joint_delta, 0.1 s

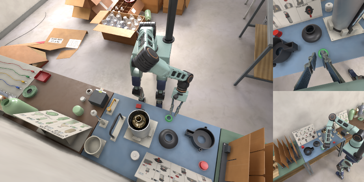R joints -7 69 49 126 62 -72 148, 399 256 90, 54 -10 -84, -16 -99 1, 21. Torso joints 449. Base. Camera 809 174 1071, -47 -20 -86, -24 97 -9

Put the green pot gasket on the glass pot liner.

R501502498500496503499500 B500500500
